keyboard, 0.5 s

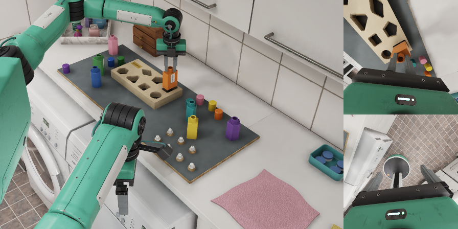R -81 796 697, 0 100 0, -3 0 -100, 110. L 25 958 1471, 0 100 1, 100 0 2, 21. Base. Camera 1101, 2 63 78, 100 -3 0

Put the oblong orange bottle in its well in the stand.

L> d1 f25 x21
